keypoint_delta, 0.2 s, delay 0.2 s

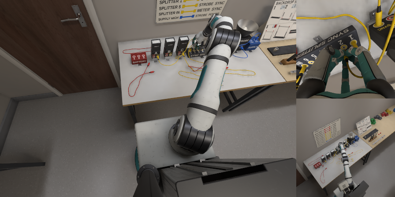R 386 701 817, -11 96 26, -31 -28 91, 6, tips 0 -11 142, 10 -4 142, 7 8 142, -7 8 142, -10 -4 141. Base. Camera 1539, 0 90 44, 100 0 0

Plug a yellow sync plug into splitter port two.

R500508501503503487496496509t500521484i470510473m481476474r519475473l529510474 B500500500
